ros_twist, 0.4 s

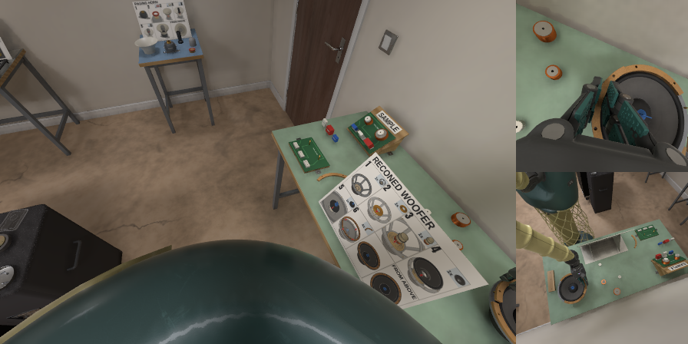R 608 -518 133, 43 -31 -85, -58 -82 1, 13. Base. Camera 113 38 807, 51 32 -80, 53 -85 0

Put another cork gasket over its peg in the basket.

twist: {linear: {x: 0.000, y: 0.001, z: -0.007}, angular: {x: 0.00, y: 0.00, z: 0.00}}
gripper: {position: 0.007}
cmd_vel: {linear: {x: 0.000, y: 0.000}, angular: {z: 0.000}}
